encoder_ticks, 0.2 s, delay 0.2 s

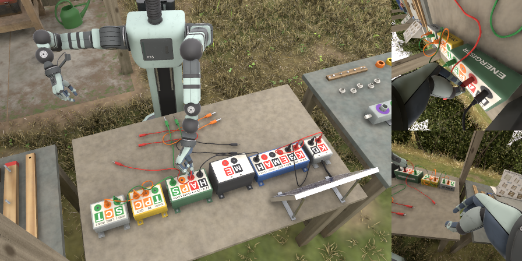R joints 135 108 87 126 83 -19 -46, 348 -369 255, 5 53 -85, 99 -10 0, 14, tips 12 21 104, 13 58 105, 6 36 62, -8 34 55. L joints 121 -12 -1 84 -8 14 -72, 672 124 113, 63 44 -64, -42 89 20, 0, tips 10 -32 105, 13 -46 106, 6 -38 53, -8 -35 48. Torso joints 713. Base. Camera 1264 117 1238, -58 3 -81, 5 100 0
3587,3281,3035,3482,2988,1837,1523,14,12,21,104,13,58,105,6,36,62,-8,34,55,3428,1914,2033,3004,1956,2208,1230,0,10,-32,105,13,-46,106,6,-38,53,-8,-35,48,713,0,0,2048

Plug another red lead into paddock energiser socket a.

3589,3282,3039,3481,2993,1833,1521,14,12,21,104,13,58,105,5,36,62,-8,34,55,3441,1910,2036,3004,1960,2174,1238,0,15,-51,97,17,-27,98,6,-38,52,-8,-36,47,713,0,0,2048
